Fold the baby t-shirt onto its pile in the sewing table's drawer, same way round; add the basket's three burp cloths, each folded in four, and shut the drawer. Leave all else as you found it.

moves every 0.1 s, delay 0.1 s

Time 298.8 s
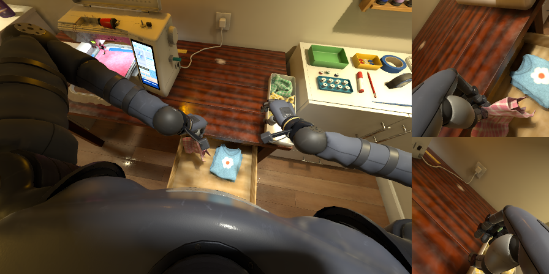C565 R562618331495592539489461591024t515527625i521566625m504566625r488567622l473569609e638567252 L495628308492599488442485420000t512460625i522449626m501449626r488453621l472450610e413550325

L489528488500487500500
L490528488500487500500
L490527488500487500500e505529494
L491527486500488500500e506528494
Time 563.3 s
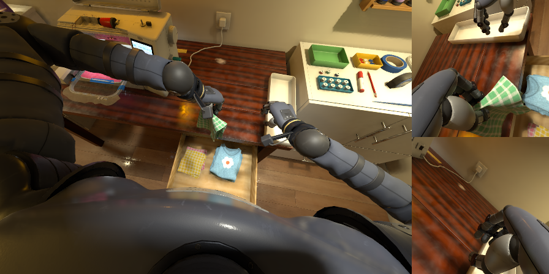C565 R562617328495592539489461591023t515528624i521566625m504566625r488566622l472568609e632588238 L508610323493600495418492443002t515462625i521445625m504446624r488445622l472442609e412544324

L488511479499492501500e499508500
L487519481500495501500
L487524484500497500500
L488527485500497500500
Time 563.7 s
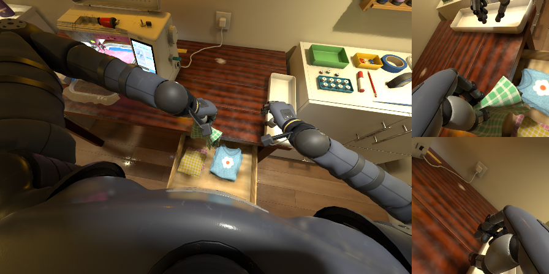C565 R562617328495592539489461591023t515528624i521566625m504566625r488566622l472568609e632588238 L502614314493600494426490434002t515462625i521445625m504446624r488445622l472442609e411548324

L488527486500497500500
L489527486500497500500
L489527485499497501500
L488526484498497502500e497518494
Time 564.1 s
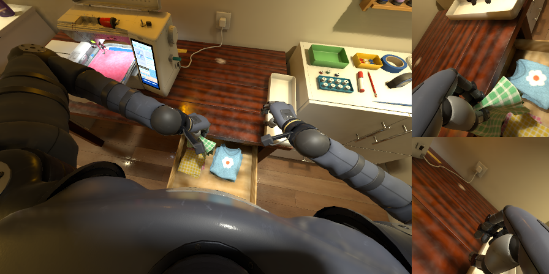C565 R562617328495592539489461591023t515528624i521566625m504566625r488566622l472568609e632588238 L497626308493600493429490430002t515462625i521445625m504446624r488445622l472442609e408558321

L488525484498497502500e497516494
L488526484498497502500e498517494
L488526484498497502500
L489525483498497502500
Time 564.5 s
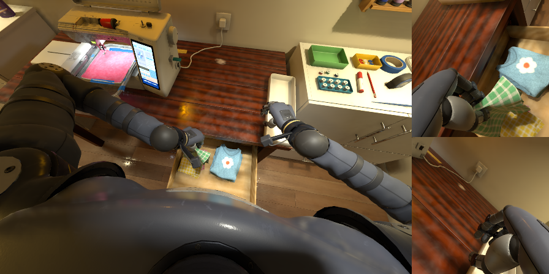C565 R562618328495592539489461591023t515528624i521566625m504566625r488566622l472568609e632588238 L492638300491599490433486427002t515462625i521445625m504446624r488445622l472442609e407567318

L489524482497498503500
L489523481497498503500
L489522479499497501500
L489521477500497500500e498519489
